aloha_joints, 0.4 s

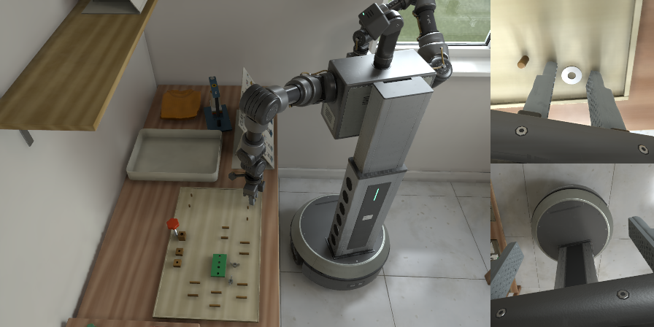R joints 123 11 -110 129 -60 17 -153, 378 -87 995, 0 0 -100, 0 -100 0, 110. L joints 52 140 -142 127 -9 -8 -69, -126 531 821, 0 0 -100, 85 -53 0, 32. Torso joints 699. Base. Camera -1063 730 2063, 67 -12 -73, -20 -98 -2
[0.902, 2.446, -2.486, 2.213, -0.163, -0.134, -1.202, 0.29, 2.147, 0.195, -1.919, 2.259, -1.040, 0.299, -2.668, 1.00, 0.699, 0.000, 0.000, 0.000]

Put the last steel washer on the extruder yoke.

[0.905, 2.443, -2.488, 2.212, -0.164, -0.139, -1.201, 0.27, 2.148, 0.194, -1.919, 2.259, -1.040, 0.299, -2.667, 1.00, 0.699, 0.000, 0.000, 0.000]
